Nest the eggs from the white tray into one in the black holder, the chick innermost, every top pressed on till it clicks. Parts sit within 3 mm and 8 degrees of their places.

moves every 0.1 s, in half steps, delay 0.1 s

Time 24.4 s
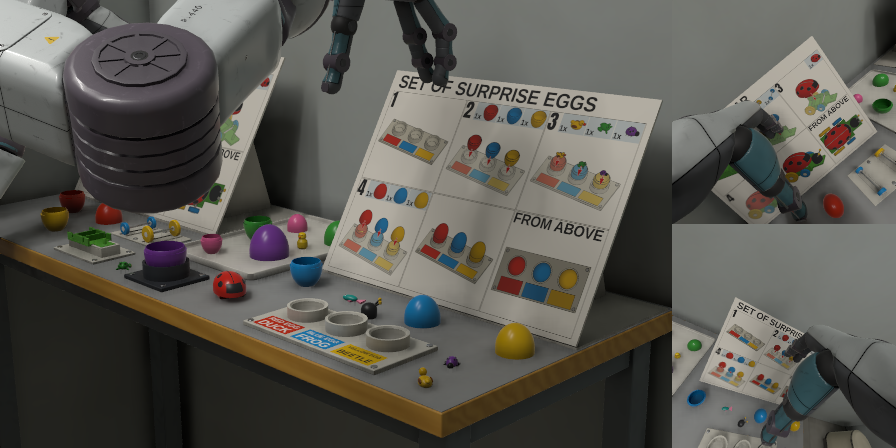C515 R513546579500600499585500553119t521486652i530630654m506630655e462538465 L417574705500600500415500447119t521513652i530370654m506370654e356608640

hold
Ri499500500m500498500
Ri497500500m500476498
Ri494500500m501446482
Ri493500499m502434454
Rm502452449
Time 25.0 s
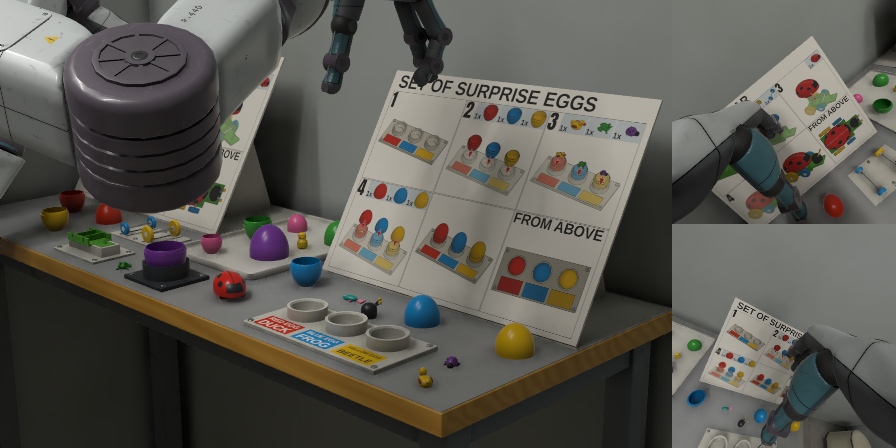C515 R513546579500600499585500553102t521486652i525629653m506588644e462538465 L417574705500600500415500447119t521513652i530370654m506370654e356608640

Rm502480464
Rm501495485
Rm500498492
Ri499499500m500499494
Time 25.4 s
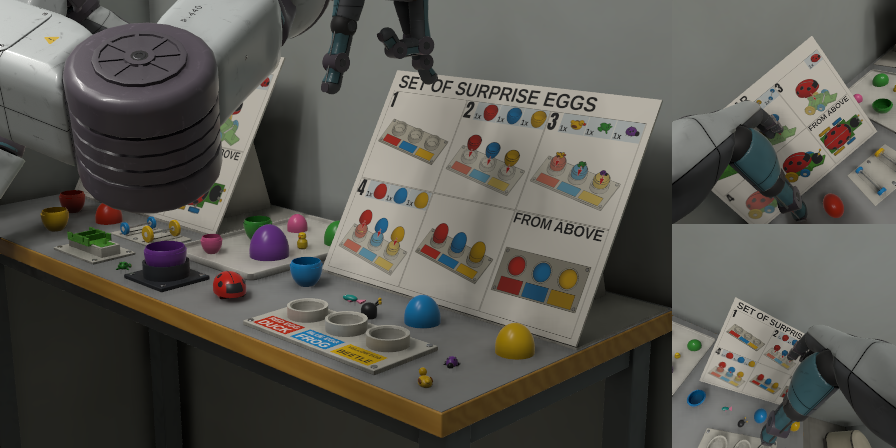C515 R513546579500600499585500553084t521486652i522625654m508555598e462538465 L417574705500600500415500447119t521513652i530370654m506370654e356608640

Rt500503501i499496500m500500496
R500498500t500507501i500493500
R498496504t500510501i500493499
R496494508500496500500t500511501i500493499
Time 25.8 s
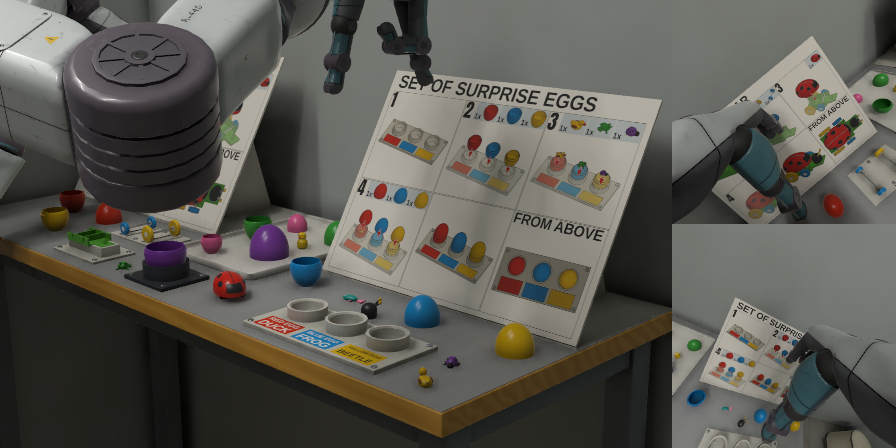C515 R513545579500600499585500553074t522491653i521617656m508554593e462538465 L417574705500600500415500447119t521513652i530370654m506370654e356608640

R491500522500490500500t500510500i500493499
R484512543500484500500t500510500i500492500
R477532561500478500500t500511500i500490496
R473546573500474500500t500509498i501490490
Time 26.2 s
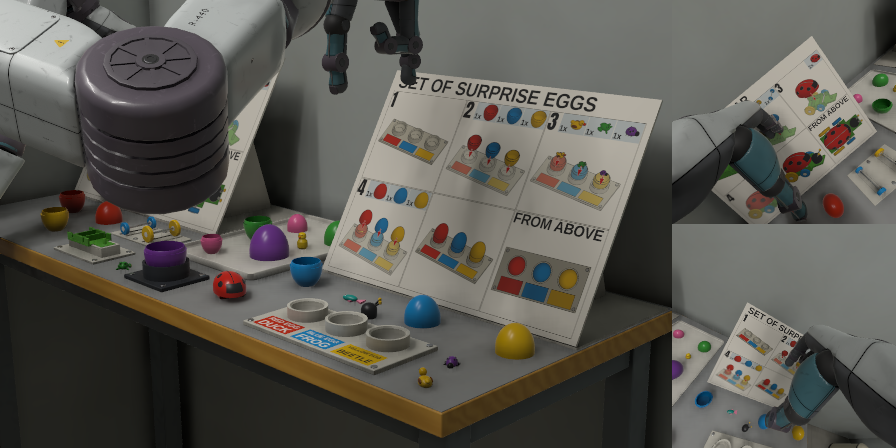C515 R510547586501600499579500561056t522505653i521607654m508554593e463539469 L417574705500600500415500447119t521513652i530370654m506370654e356608640

R470558580500470500500t500510492i502490485
R470562582502468500500t502510486i503491485
R468564582502468502500t502510483i502491491
R468562582502470502500t502507487i502491496
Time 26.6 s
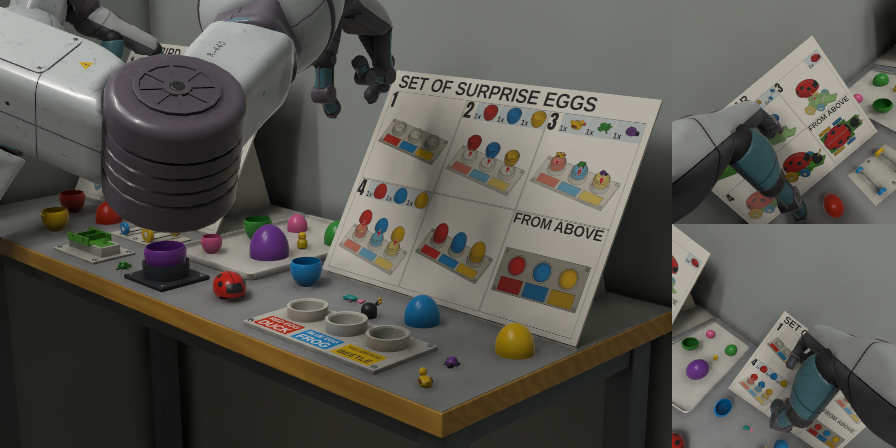C515 R504559603501600499564500577034t523519643i524592637m508554593e465546478 L417574705500600500415500447119t521513652i530370654m506370654e356608640

R468562582502470500500t500507493i501490499
R470564582502470500500t500508498i501490500e499540556
R470564580502470500500t500510500i501495500e497540560
R470564580502470500500i500496500e497536560
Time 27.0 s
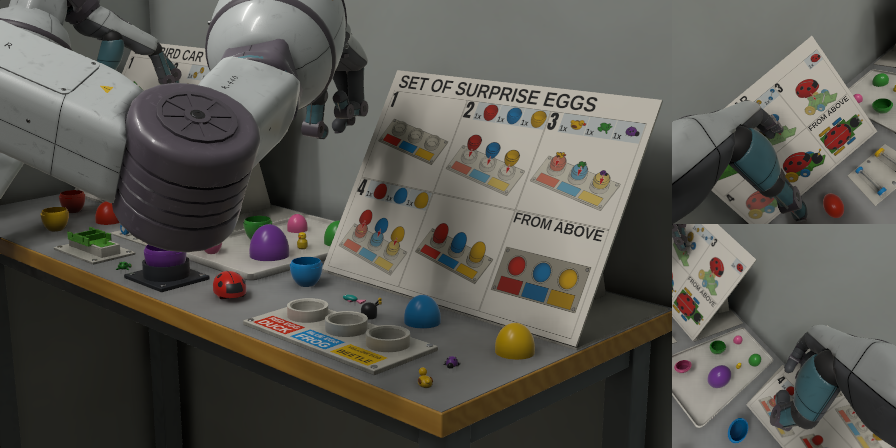C515 R497573620500600499545501589019t524528633i526580636m508554593e465554490 L417574705500600500415500447119t521513652i530370654m506370654e356608640

R471556571502472500500t500507500i500498500
R477546559502478500500t500500499i500499500e508496536
R480536551502482498500t500503498i501492497m500500498e527444517
R482532545502482500500t500499500i500499500m500500499e538406508
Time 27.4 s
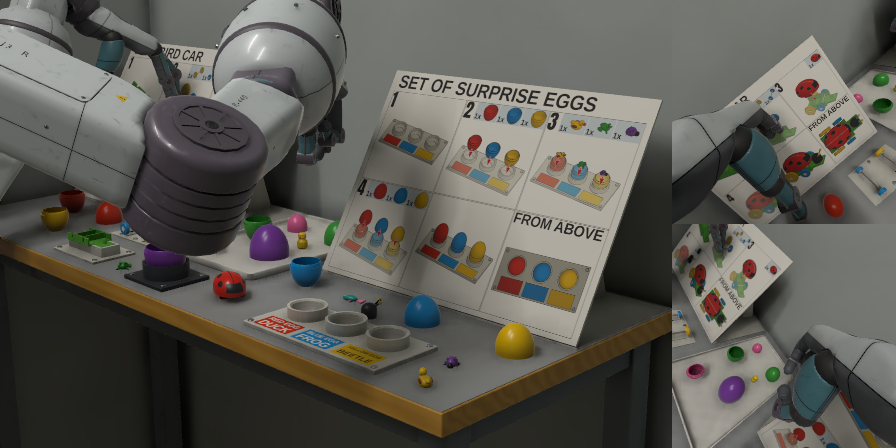C515 R492585635500600500527500596011t524535633i526578635m508554593e465558502 L417574706500600500415500447119t521513652i530370654m506370654e356608640

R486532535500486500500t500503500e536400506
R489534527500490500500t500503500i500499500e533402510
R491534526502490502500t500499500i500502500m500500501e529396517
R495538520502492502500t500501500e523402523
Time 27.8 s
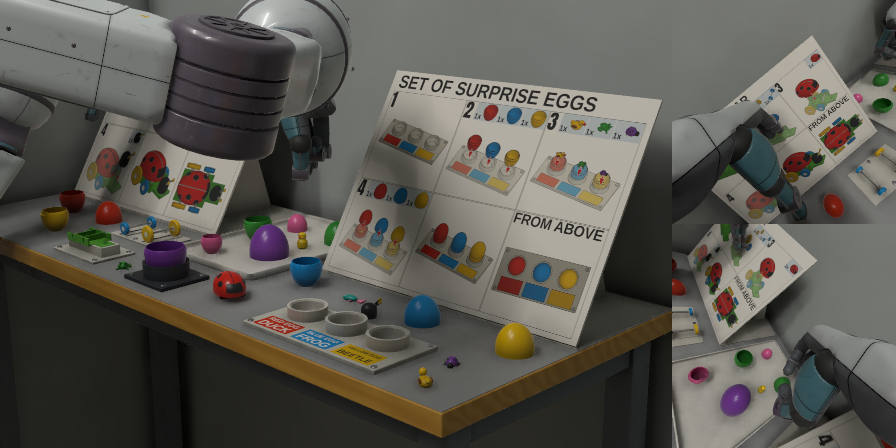C515 R488592643500600499517501599007t524538633i527575635m508554592e473538505 L417574705500600500415500447119t521513652i530370654m506370654e356608640

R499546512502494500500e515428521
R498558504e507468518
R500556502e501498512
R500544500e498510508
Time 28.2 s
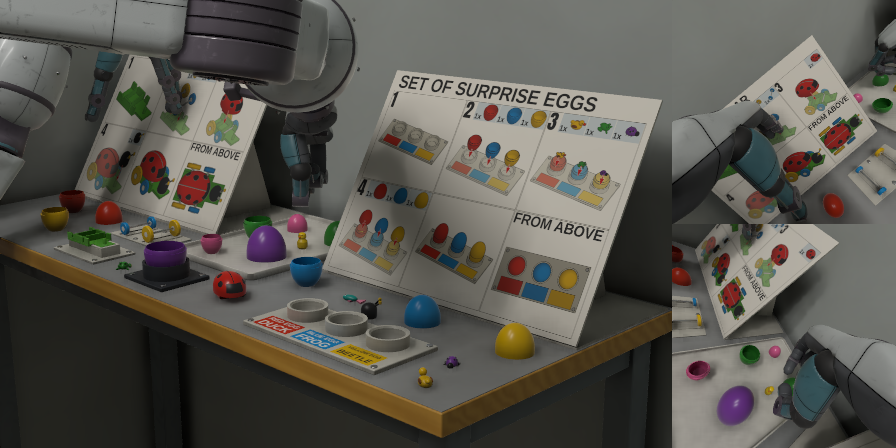C515 R488603646500600500513500599008t524538633i526578635m508554593e477523510 L417574705500600500415500447119t521513652i530370654m506370654e356609640

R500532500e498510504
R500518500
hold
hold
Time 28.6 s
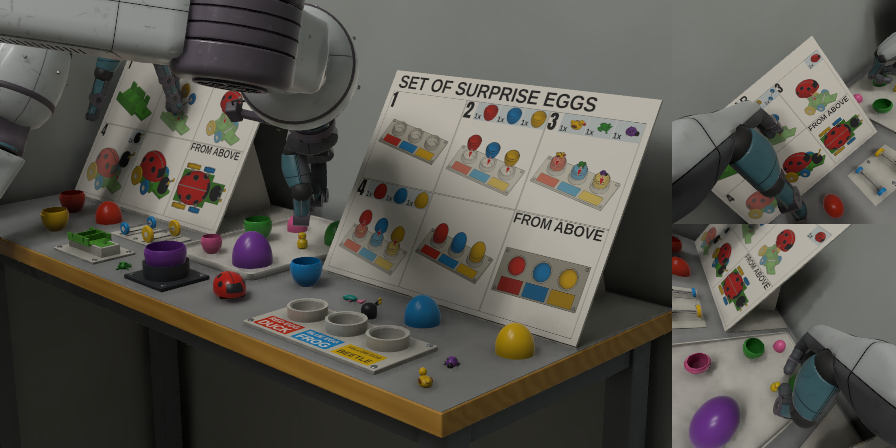C515 R488609646500600500513500599008t524538633i526578635m508554593e476525511 L417574705500600500415500447119t521513652i530370654m506370654e356608640

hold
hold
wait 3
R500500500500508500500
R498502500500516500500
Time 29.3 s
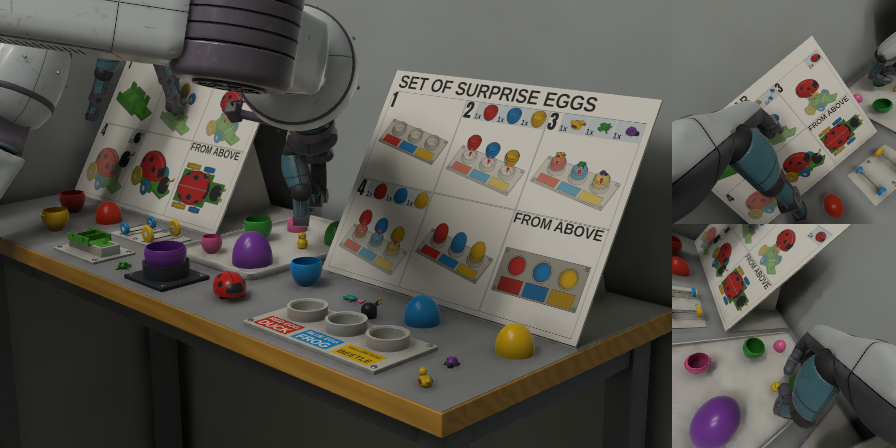C515 R488609646500600500513500599008t524538633i526578635m508554593e476525511 L417574705500600500415500447119t521513652i530370654m506370654e356608640

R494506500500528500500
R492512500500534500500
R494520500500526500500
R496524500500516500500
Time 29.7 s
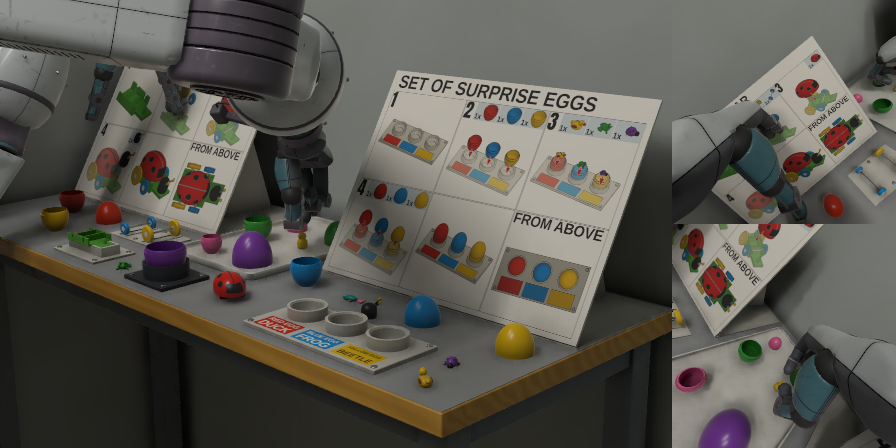C515 R487611646500600500533500594008t524538633i526578635m508554593e476527511 L417574705500600500415500447119t521513652i530370654m506370654e356608640

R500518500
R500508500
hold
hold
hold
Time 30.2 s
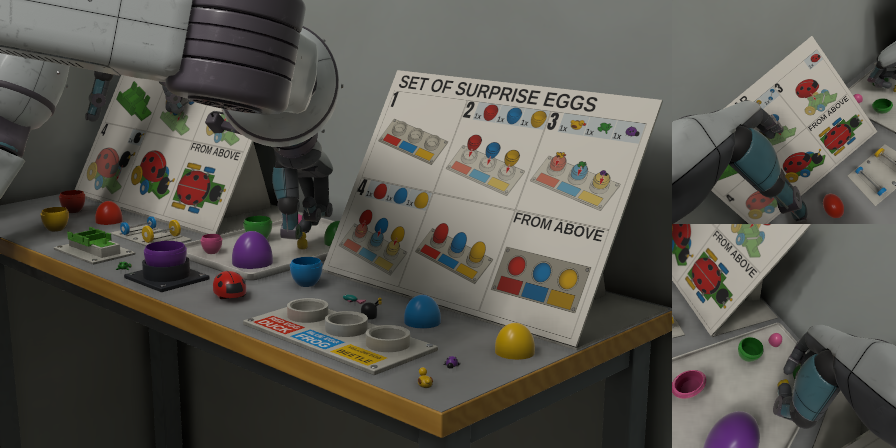C515 R486614646500600500538500593008t524538633i526578635m508554593e476530511 L417574705500600500415500447119t521513652i530370654m506370654e356608640

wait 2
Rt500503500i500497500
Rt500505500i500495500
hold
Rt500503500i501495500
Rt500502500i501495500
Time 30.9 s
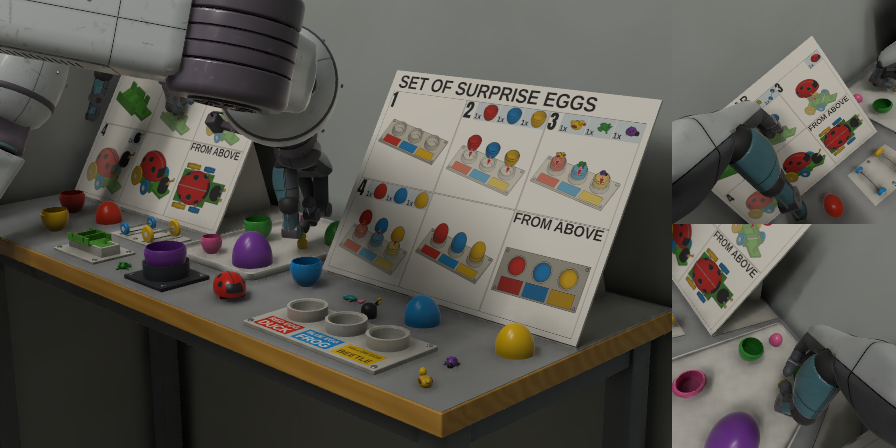C515 R486614646500600500538500593001t524543633i527574635m508554593e476530511 L417574705500600500415500447119t521513652i530370654m506370654e356608640

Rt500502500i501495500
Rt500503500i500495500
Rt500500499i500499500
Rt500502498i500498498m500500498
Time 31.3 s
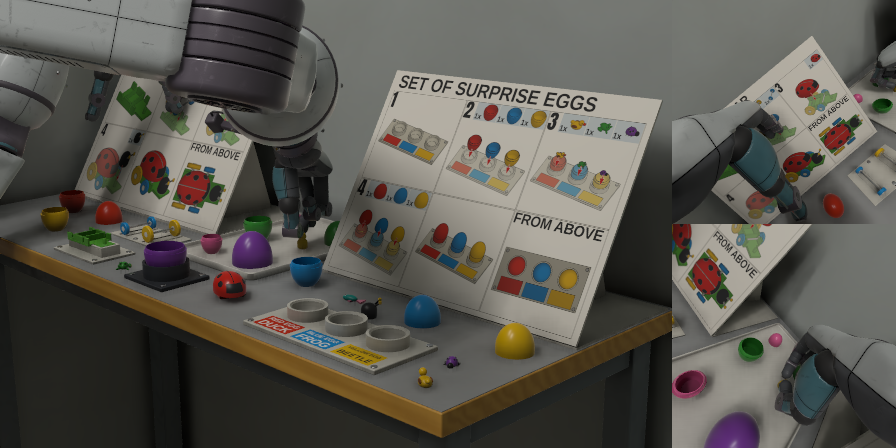C515 R486613646500600500538500593000t524544634i527569636m508554593e476529511 L417574705500600500415500447119t521513652i530370654m506370654e356608640

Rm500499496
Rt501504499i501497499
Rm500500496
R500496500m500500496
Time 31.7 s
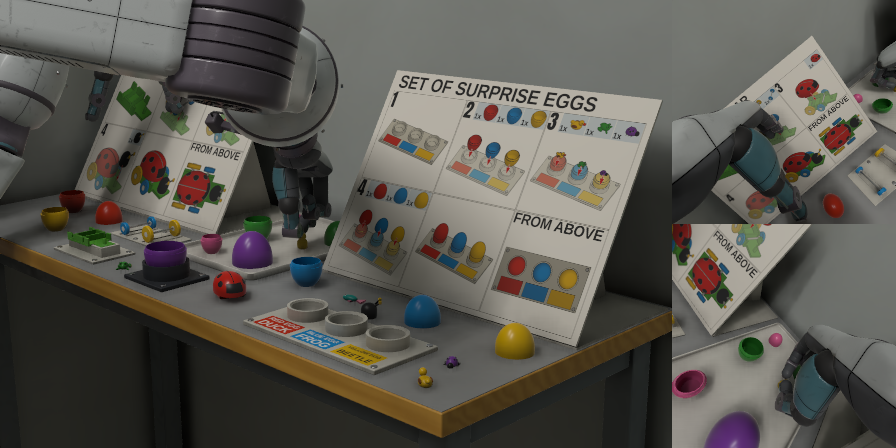C515 R486614646500600500538500593000t524544633i528570636m508554589e476530511 L417574705500600500415500447119t521513652i530370654m506370654e356608640

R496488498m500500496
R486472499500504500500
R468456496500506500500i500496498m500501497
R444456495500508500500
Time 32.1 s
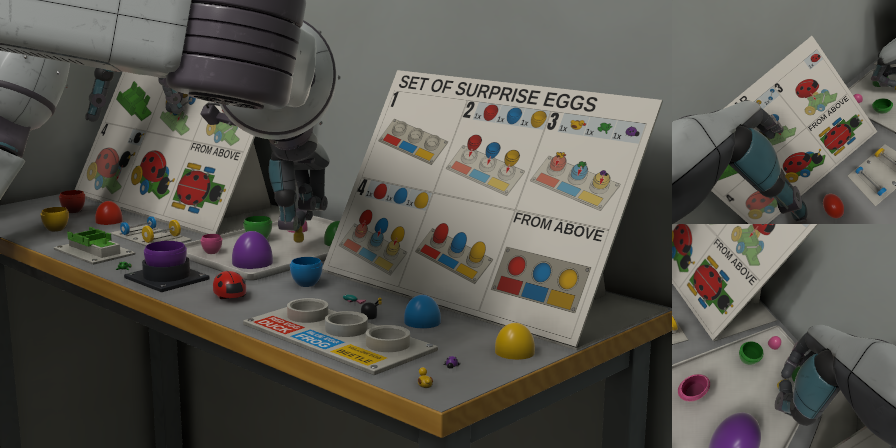C515 R484609646500600500539500592000t524544633i528570636m508554585e476528510 L417574705500600500415500447119t521513652i530370654m506370654e356608640

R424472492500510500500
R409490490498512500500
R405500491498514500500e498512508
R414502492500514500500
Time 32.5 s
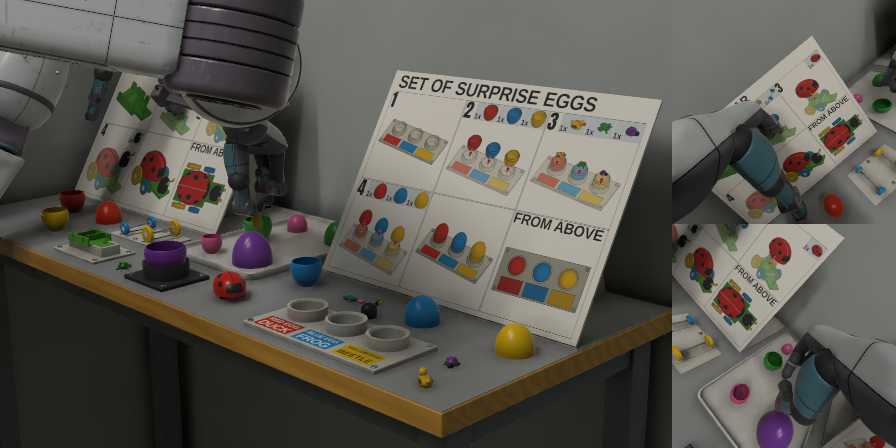C515 R468604643500600500547500588000t524544634i527569636m508555583e476529508 L417574705500600500415500447119t521513652i530370654m506370654e356608640

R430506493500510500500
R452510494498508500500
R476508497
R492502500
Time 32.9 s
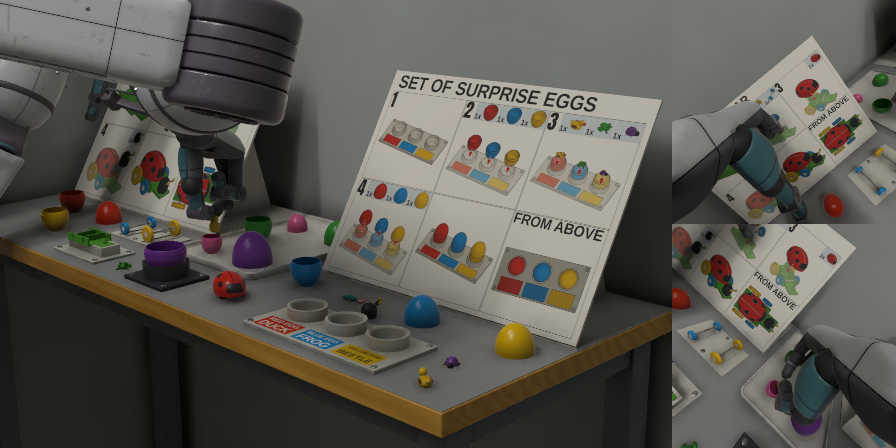C515 R454605642500600500553500585000t524544634i527569636m508555583e475532511 L417574705500600500415500447119t521513652i530370654m506370654e356608640

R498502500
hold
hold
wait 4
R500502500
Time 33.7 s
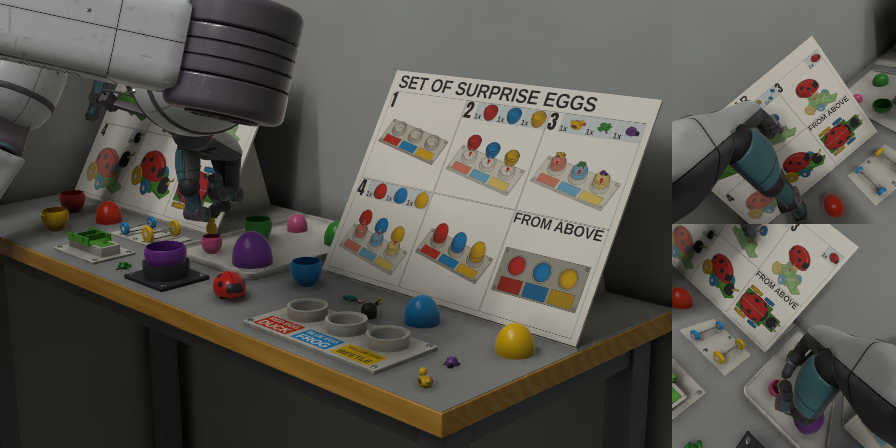C515 R454606642500600500553500585000t524544634i527569636m508555583e475533511 L417574705500600500415500447119t521513652i530370654m506370654e356608640

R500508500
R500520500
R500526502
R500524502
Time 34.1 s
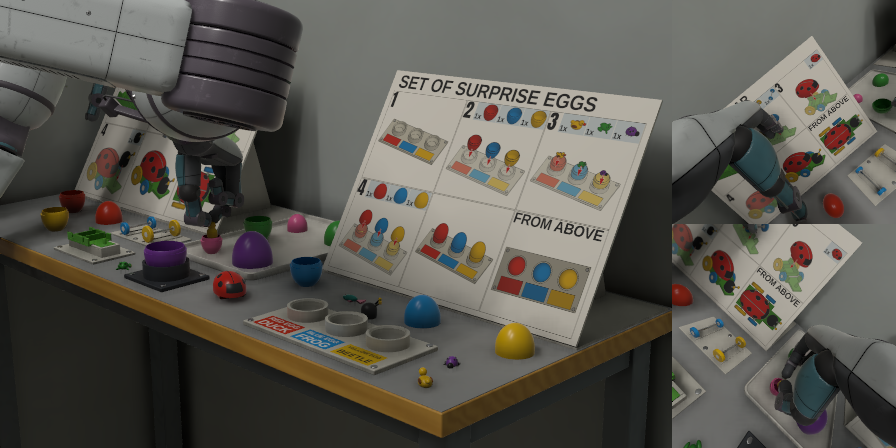C515 R454609642500600500553500585000t524544634i527569636m508555583e475534512 L417574705500600500415500447119t521513652i530370654m506370654e356608640

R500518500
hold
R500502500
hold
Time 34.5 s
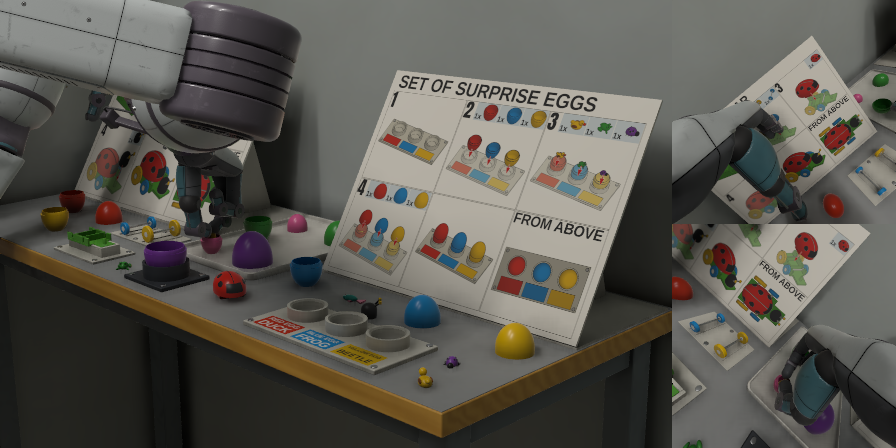C515 R454612642500600500553500585000t524544634i527569636m508555583e474536512 L417574705500600500415500447119t521513652i530370654m506370654e356608640

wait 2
Rt500501499i501498499
Rt500499500i500499500
Ri500501500
Rt500499500
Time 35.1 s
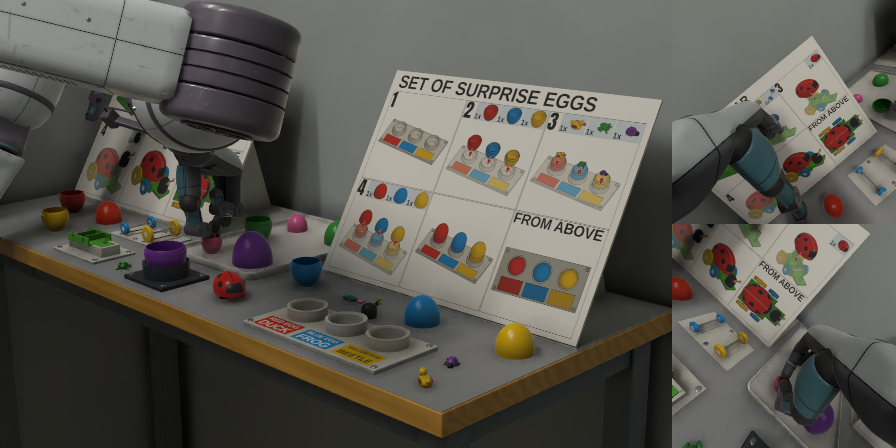C515 R454612642500600500553500585000t524543634i527569636m508555583e474536512 L417574705500600500415500447119t521513652i530370654m506370654e356608640

Rt500498500i499504500m500500502
Rt500495500i499507500m500499505
Rt500495500i499507500m500500507
Rt500497499i500505499m500500506
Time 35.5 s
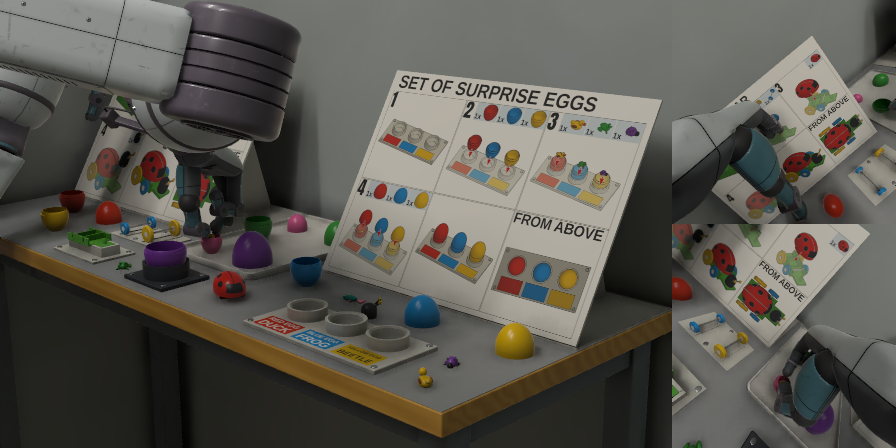C515 R454612642500600500553500585004t524540634i527575636m508554586e474536512 L417574705500600500415500447119t521513652i530370654m506370654e356608640

Rt500500499m500500503
Rt500501500m500500503
R500494500
R502482500
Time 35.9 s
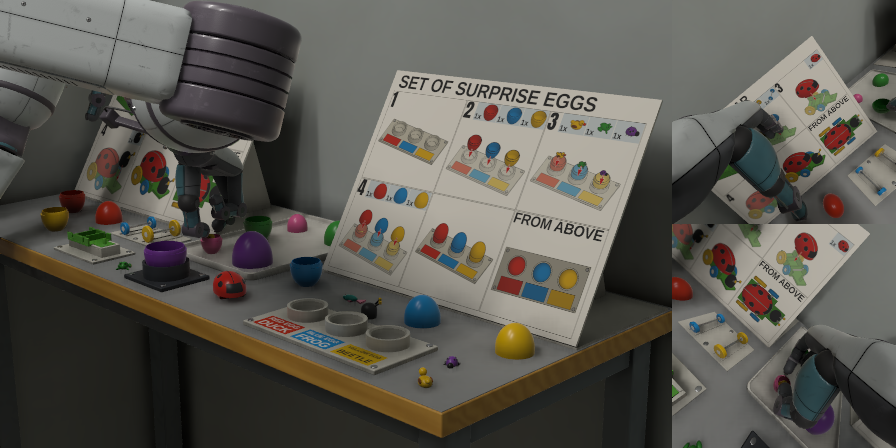C515 R454612642500600500553500585007t524539633i527578635m508554592e474536512 L417574705500600500415500447119t521513652i530370654m506370654e356608640

R510466502
R518452501
R518458501
R512476501
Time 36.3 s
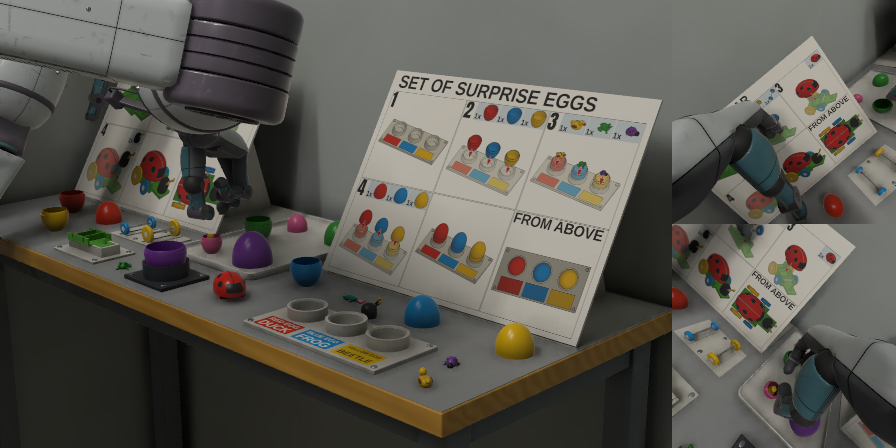C515 R456604643500600500553500585007t524539633i527578635m508554593e475532511 L417574705500600500415500447119t521513652i530370654m506370654e356608640

R506494500500500502500
hold
hold
hold
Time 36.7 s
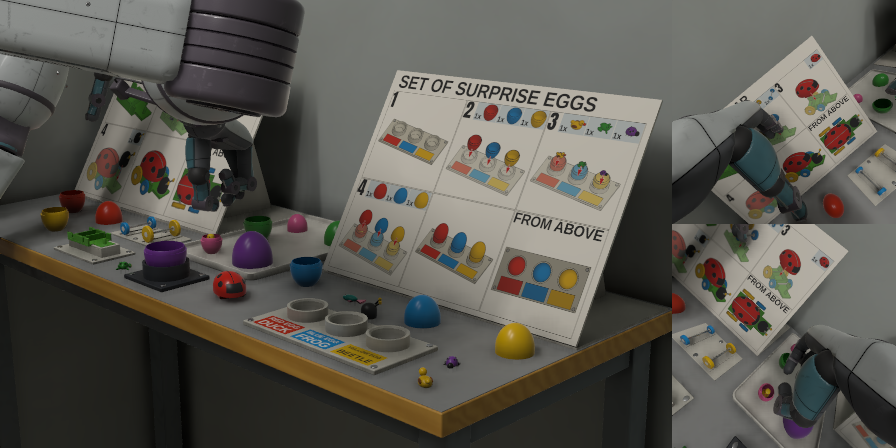C515 R458602643500600500553500585007t524539633i527578635m508554593e475530510 L417574705500600500415500447119t521513652i530370654m506370654e356608640

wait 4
Rt500499501i499501503m500500501
Rt500492509i499512513m499501514
Rt500475519i500531520m498516541
Rt501461518i503543514m499553556
Rt499461509i507536504m501570544
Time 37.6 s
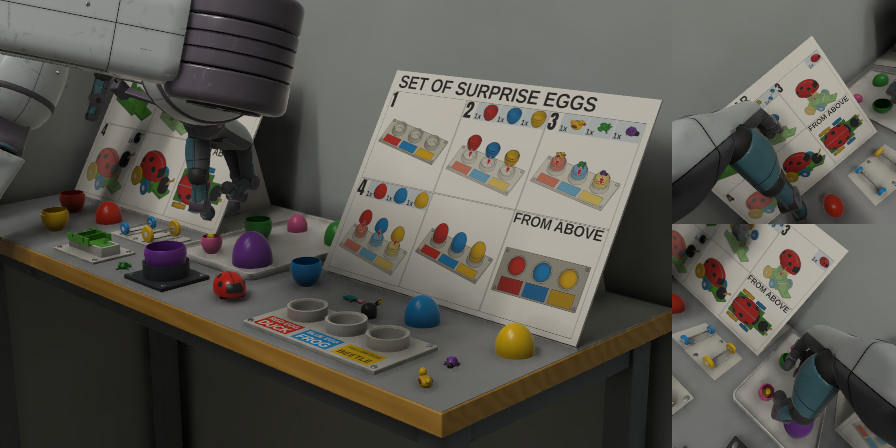C515 R458602643500600500553500585038t524523648i525602654m507561623e475530510 L417574705500600500415500447119t521513652i530370654m506370654e356608640

Rt498473501i507519499m502552519
Rt497487498i505507498m502529502
Rt498494498m501512499
Rt499497499
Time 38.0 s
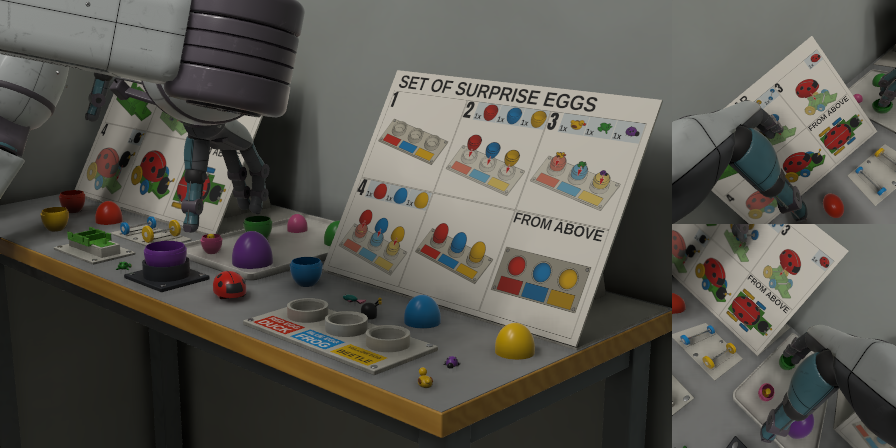C515 R458602643500600500553500585118t522489653i533629654m509626655e475530510 L417574705500600500415500447119t521513652i530370654m506370654e356608640

R500498500t499505501i500494501m500495500
Rt500510501i500490501m500489500
R502496502t500513501i500488501m500487500
R508492510t500512500i500489500m500489500
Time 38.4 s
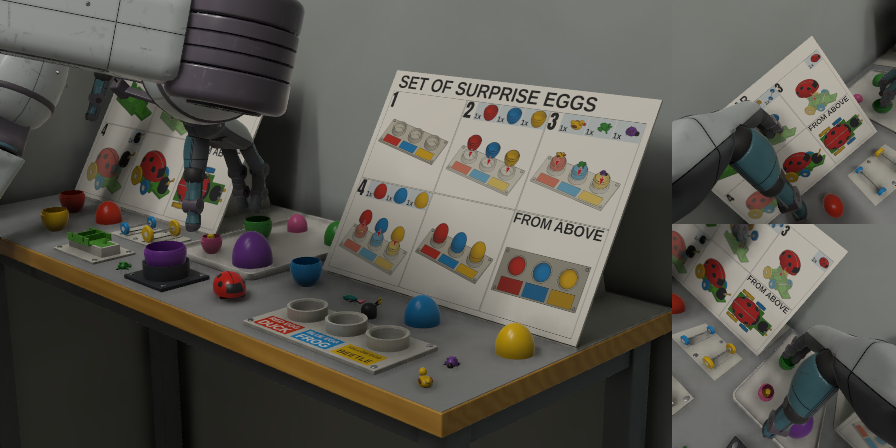C515 R458602643500600500553500585106t522495653i533621654m509622654e475530510 L417574705500600500415500447119t521513652i530370654m506370654e356608640

R519492523t500511500i500490500m500490500
R538496542t500511500i500490500m500490500e504488534
R553498560t500511500i500490500m500489500
R561498569t500511500i500489500m500489500
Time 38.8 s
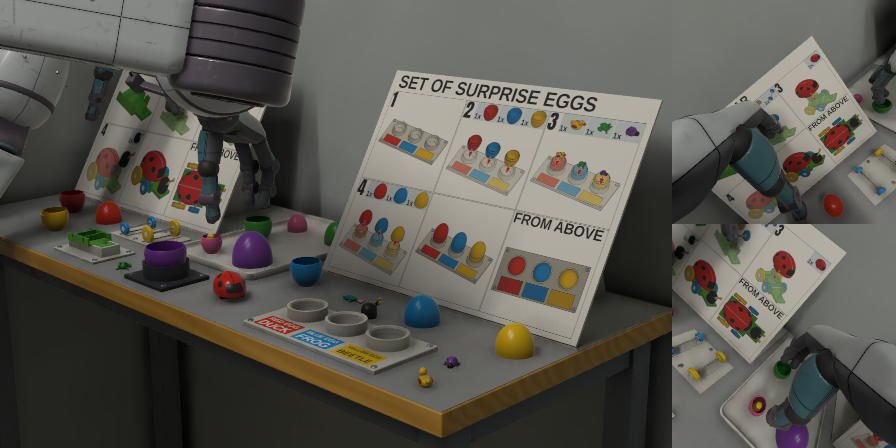C515 R464601649499600500553501585079t522509653i533608654m509608654e476529514 L417574705500600500415500447119t521513652i530370654m506370654e356608640

R565500571t500511500i500489500m500489500
R567500571t500510500i500489500m500489500
R561500567t500509500i500489500m500489500
R549506554t500509500i500489500m500489500
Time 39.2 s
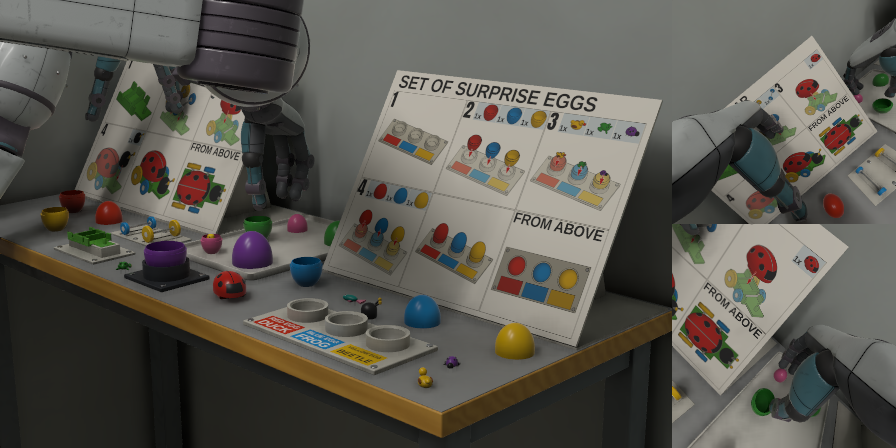C515 R478601664499600499553501585052t521522653i533594655m509594654e476528527 L417574705500600500415500447119t521513652i530370654m506370654e356608640

R534514536t500509500i500495500m500495500
R517522519t500502500i500495500m500496500
R506520506t500503500
R500512500502500498500t500501500i500499500
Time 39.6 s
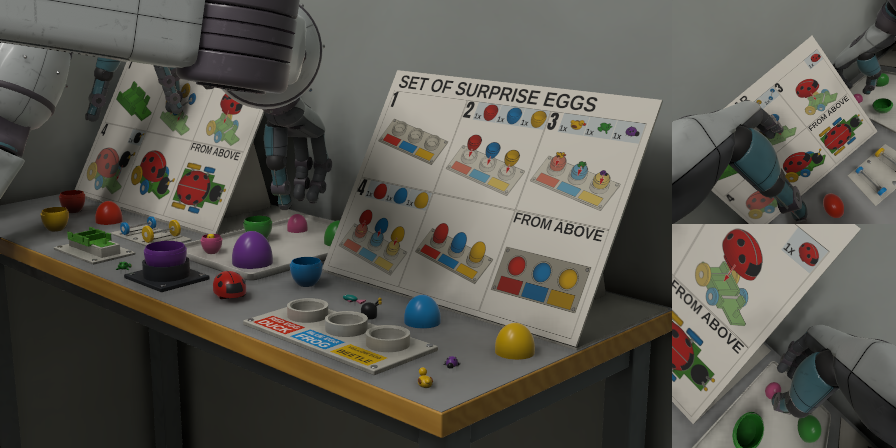C515 R484604671499600499553501585036t521529653i533585655m509586654e474529536 L417574706500600500415500447119t521513652i530370654m506370654e356608640

R500504500t500499500i500499500
Rt500501500
Rt500504499i500498499m500498499
Rt500501500i501500500m501500500
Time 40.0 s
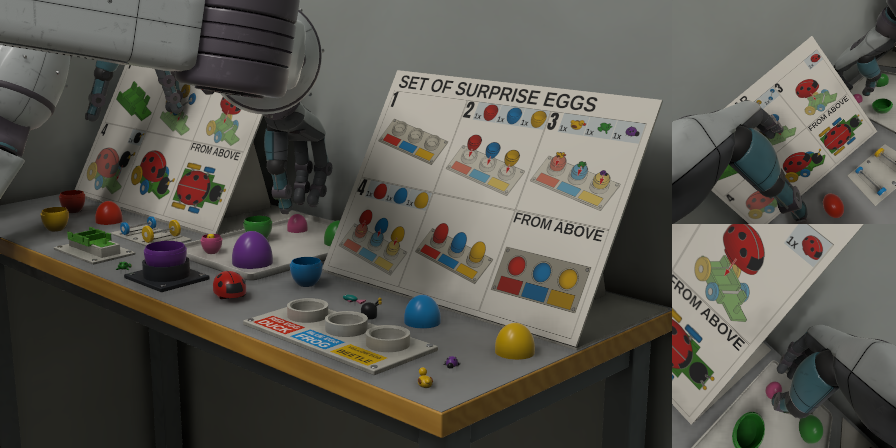C515 R484605671500600500553500585034t521530653i533584655m509585654e474530536 L417574705500600500415500447119t521513652i530370654m506370654e356608640

Rt500501500i500501500
Rm500500501
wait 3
R500504500
R500510500
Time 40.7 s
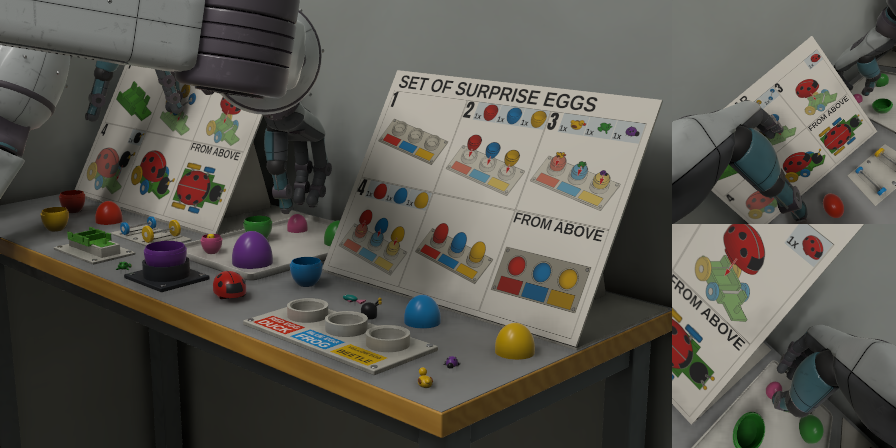C515 R484605671500600500553500585032t522532653i533584654m509584655e474530536 L417574705500600500415500447119t521513652i530370654m506370654e356608640

R500522500
R500532500
R500532500
R502524500
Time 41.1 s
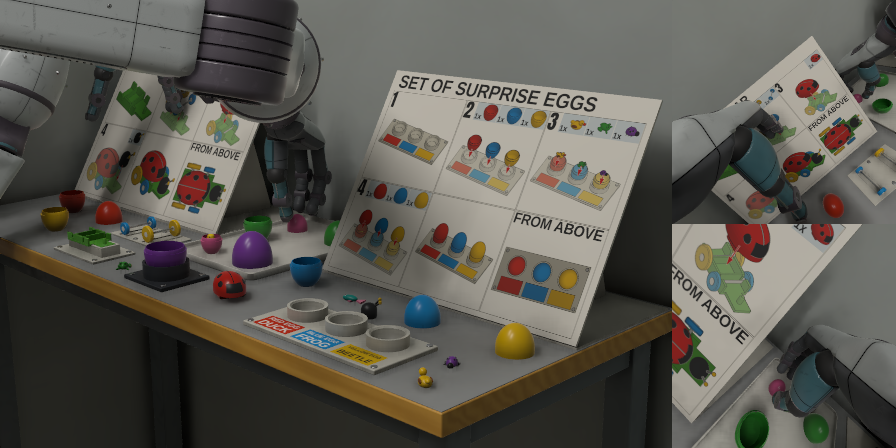C515 R484609671500600500553500585032t522532653i533584654m509584655e473532536 L417574705500600500415500447119t521513652i530370654m506370654e356608640

R502512500
R500504498
hold
hold
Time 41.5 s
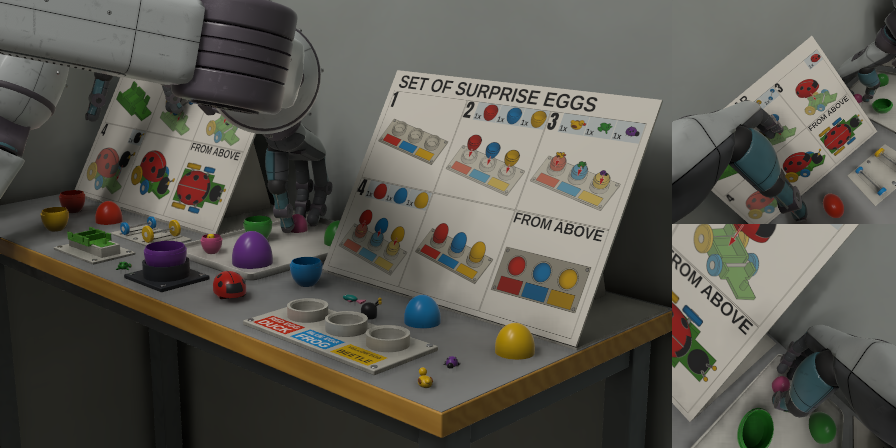C515 R484612671500600500553500585032t522532653i533584654m509584655e473534536 L417574705500600500415500447119t521513652i530370654m506370654e356608640

hold
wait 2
R500502500
Rt500502500i500499500m500498500
Rt500505500i500496500m500494500
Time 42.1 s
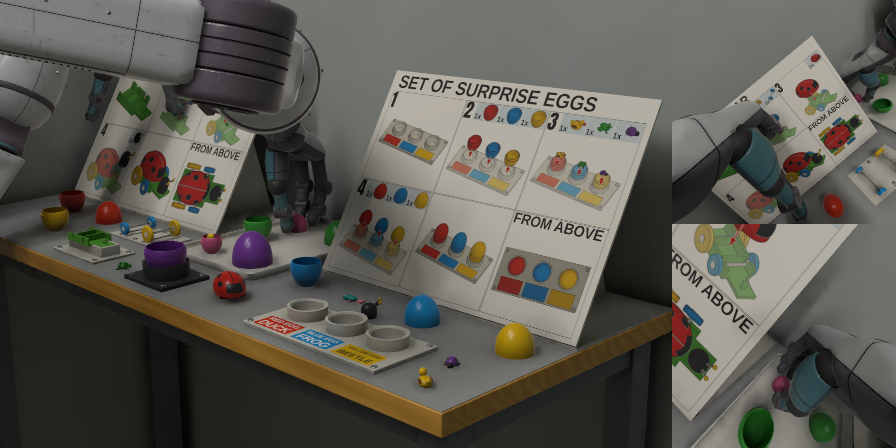C515 R484613671500600500553500585032t522532653i533584654m509584655e473534536 L417574705500600500415500447119t521513652i530370654m506370654e356608640

hold
Rt500504500i500496500m500494499
Rt500499500i500496500m500499499
Ri500496500
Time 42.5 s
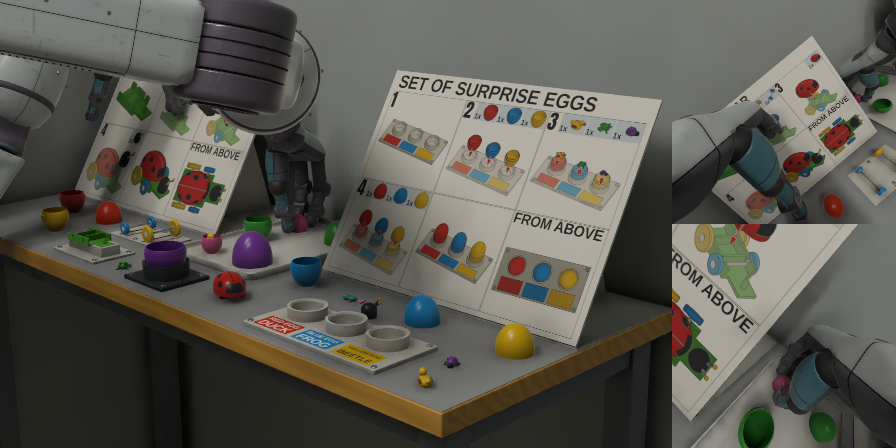C515 R484613671500600500553500585024t522535653i533580654m509579655e473534536 L417574705500600500415500447119t521513652i530370654m506370654e356608640

Rt500501500i500501500m500499500
Rt500506499i500501500m500497500
hold
R500488500i500498500
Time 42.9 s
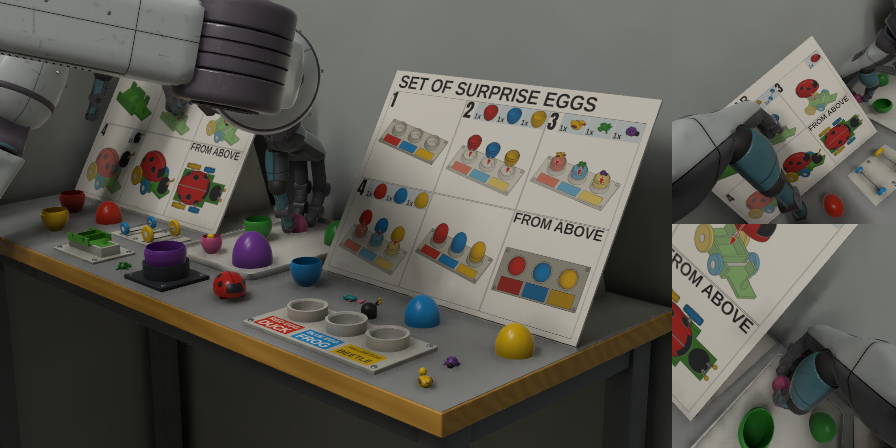C515 R484613671500600500553500585023t522535653i533580655m509578655e473534536 L417574705500600500415500447119t521513652i530370654m506370654e356608640

R498474498500502500500t500504499
R490452490500504500500
R477442477500506500500m500497498
R456454458500510500500t500504499i500498499
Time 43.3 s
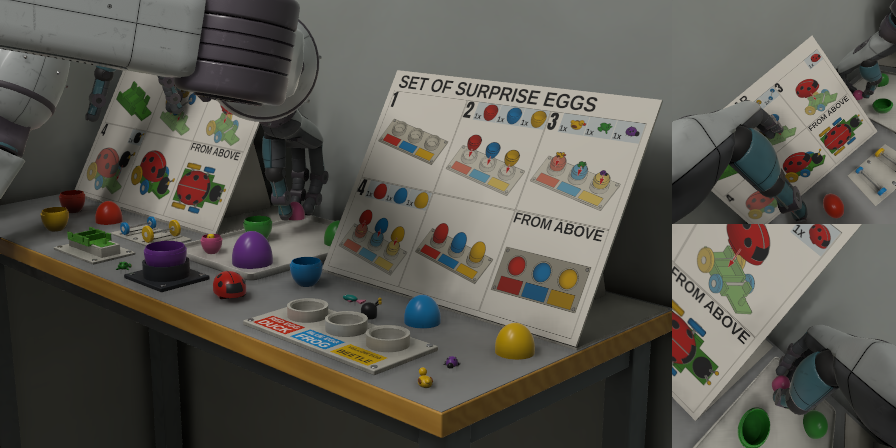C515 R482605670500600500555500584022t522536653i534579655m509578655e474532535 L417574706500600500415500447119t521513652i530370654m506370654e356608640

R437478439498516500500t500506499m500496498e508490454
R424496428498518500500i500498499m500496499e506500452
R420500424500520502500t500507499e502506452
R420506424498520502500
